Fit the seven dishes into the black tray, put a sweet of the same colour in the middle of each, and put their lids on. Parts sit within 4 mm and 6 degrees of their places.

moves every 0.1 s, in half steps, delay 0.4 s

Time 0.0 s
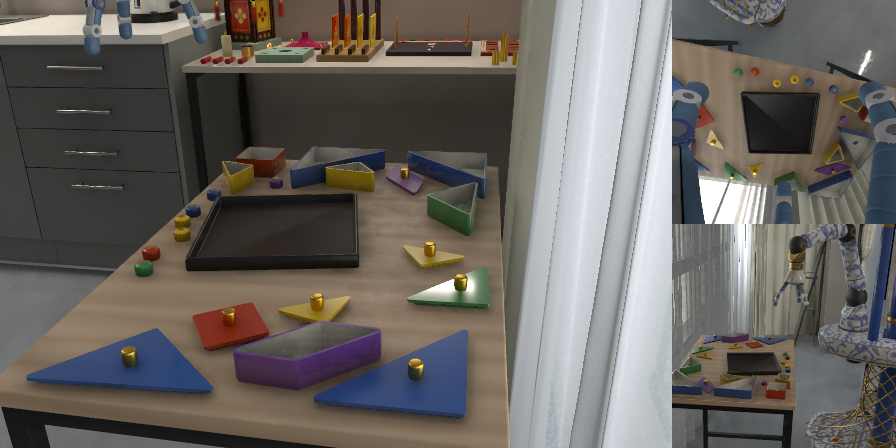C523 R431529477499600500551500586142t500418647i571541647m429541647e364451434

hold
R501502503500504500500t500506500i495497500m505497500
R506506508500508500500t500512500i490494500m510494500
R511514518500516500500t500511500i490494500m510494500
R514520528500524500500t500509499i491495499m509495499
R518526535500532500500t500506500i491495500m509495500
R523530539500536500500t500505500i490495500m510495500
R522532541499536502500t500506500i490494500m510494500
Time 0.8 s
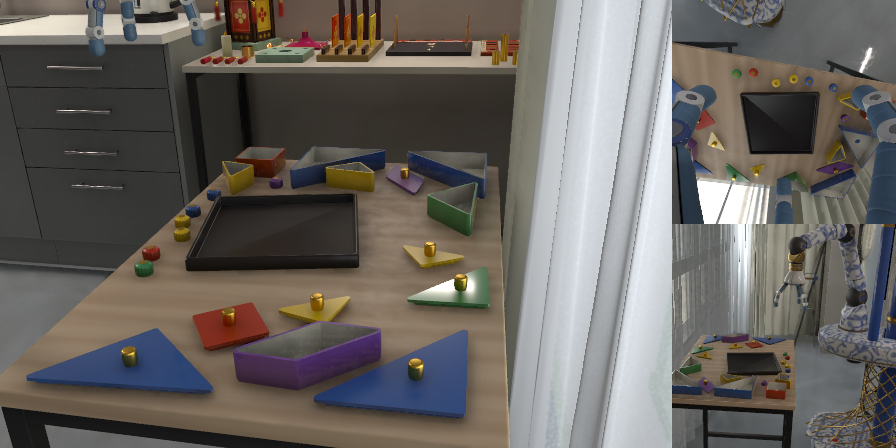C523 R432530479499600500554500584130t500427647i563536647m437536647e365452435

R522532541497538501500t500507500i490494500m510494500
R524532542498538499500t500508500i490494500m510494500
R524532542500536500500t500508500i490494500m510494500
R522534541502538501500t500508500i490494500m510494500
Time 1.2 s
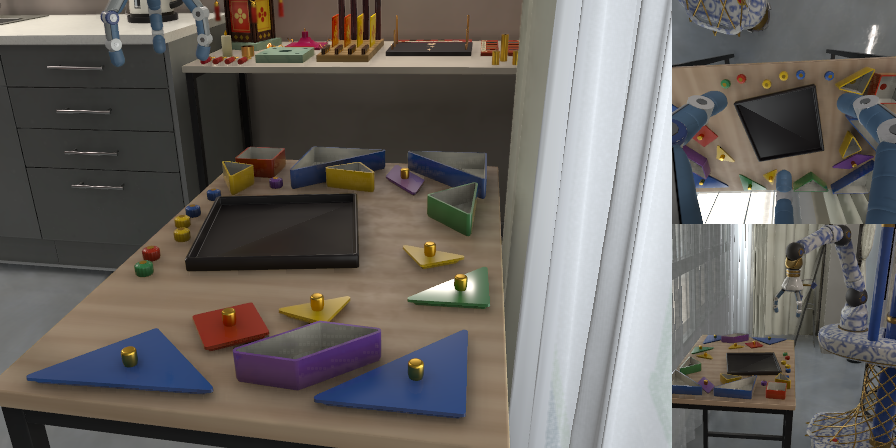C523 R436536486499600500573501568108t500435647i552530647m448530647e371455439

R522534541500538500500t500508500i490494500m510494500
R522534541500536500500t500509500i489494500m511494500
R522536541500538500500t500510500i489494500m511494500
R522538541500538500500t500512500i489494500m511494500
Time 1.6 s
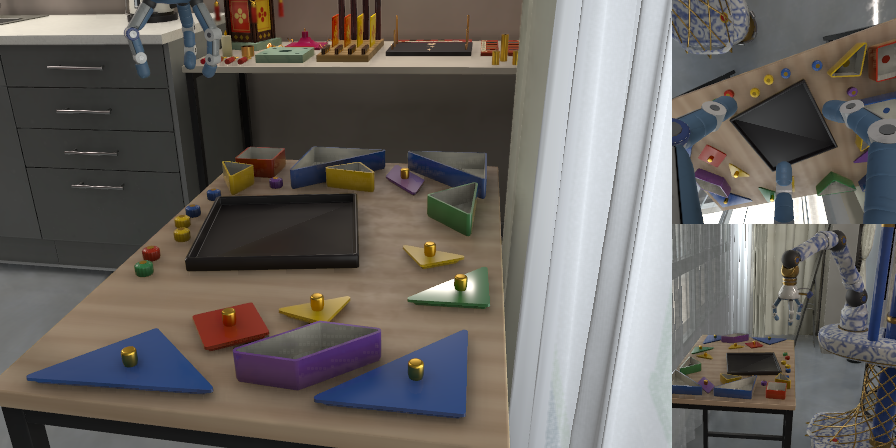C523 R440543494497600498587503548086t500444647i542524647m458524647e379461446

R522538541500538500500t500512500i489494500m511494500
R522540541502536501500t500512500i493496500m507496500
R522542541502536501500t500513500i495497500m505497500
R522546541500538500500t500513500i496498500m504498500
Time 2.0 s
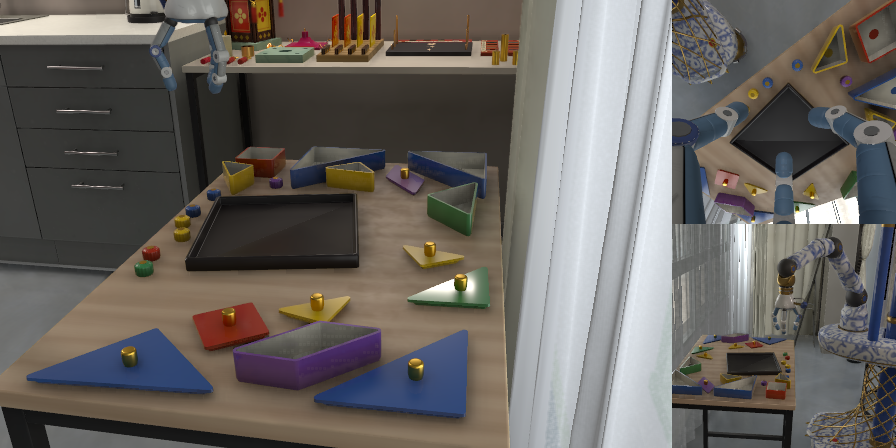C523 R445551504496600499598504518057t500456647i528516647m472516647e386469454

R522550541500538500500t500504499i494496498m506496498
R522558541502538501500t500513494i481489490m519489490
R524566542502538501500t500504500i500499500m500499500
R521574539502532501500t500509497i493496496m507496496
